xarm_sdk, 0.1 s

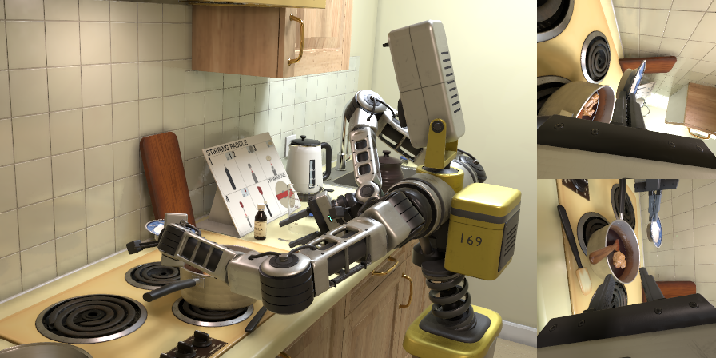R 342 126 181, 79 40 -47, 44 16 88, 44. L 540 315 177, 67 -68 -30, 14 -27 95, 3. Base. Camera -375 1341 673, 52 -81 -25, -83 -55 4
right.set_servo_cartesian([341.9, 126.1, 180.7, 118.0, -2.9, 115.7])
right.set_gripper_position(344)
left.set_servo_cartesian([539.6, 314.8, 177.3, 107.4, -4.7, 42.7])
left.set_gripper_position(26)
base.move(0.0, 0.0, 0.0)

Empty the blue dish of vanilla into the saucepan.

right.set_servo_cartesian([342.0, 126.1, 180.7, 118.0, -2.9, 115.7])
left.set_servo_cartesian([574.5, 361.3, 172.0, 106.8, -0.7, 45.4])
left.set_gripper_position(0)
base.move(-0.1, 0.0, 0.0)
